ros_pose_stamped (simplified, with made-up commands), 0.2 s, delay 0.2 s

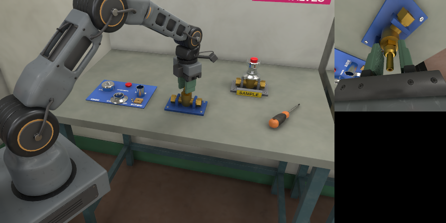R 602 -20 907, 1 0 -100, -25 -97 -1, 29. Base. Camera -95 -588 1430, 59 57 -57, 68 -73 -2
pose: {position: {x: 0.6025, y: -0.0204, z: 0.9071}, orientation: {x: -0.992, y: 0.127, z: -0.003, w: 0.002}}
gripper: {position: 0.0291}
base: {forward: 0.0000, left: 0.0000, turn_left: 0.000}

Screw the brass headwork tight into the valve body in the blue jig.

pose: {position: {x: 0.6025, y: -0.0204, z: 0.9069}, orientation: {x: -0.992, y: 0.126, z: -0.003, w: 0.002}}
gripper: {position: 0.0002}
base: {forward: 0.0001, left: 0.0000, turn_left: 0.000}
